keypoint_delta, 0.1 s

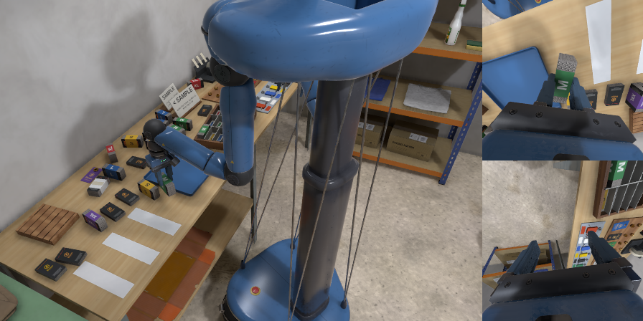R 193 823 1492, -10 95 30, -96 -18 23, 94. L -316 927 1029, -1 100 -1, -80 -1 -60, 30. Base. Camera 1040, -2 63 77, 100 3 0

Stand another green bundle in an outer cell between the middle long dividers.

R500500500 L534502562503500513497499493 B500500500
